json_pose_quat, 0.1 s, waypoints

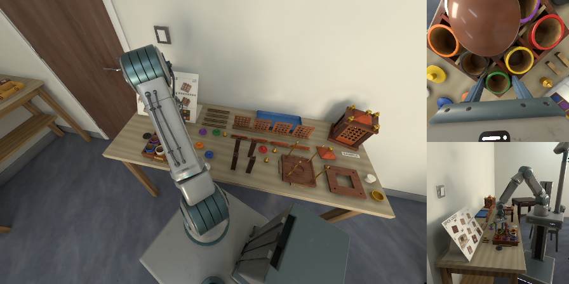R 469 -279 56, 0 0 -100, 92 -39 0, 63. Base. Head -55 52. Camera -33 89 743, 36 -50 -79, -82 -58 0
{"arm": {"position": [0.469, -0.279, 0.056], "rotation": [0.001, 0.833, 0.553, -0.001], "gripper": 0.063}, "base": [0.000, 0.000, 0.000], "head": [-0.953, 0.907]}

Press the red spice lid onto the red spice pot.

{"arm": {"position": [0.465, -0.283, 0.077], "rotation": [0.000, 0.833, 0.553, -0.002]}, "base": [0.000, 0.000, 0.001], "head": [-0.943, 0.908]}
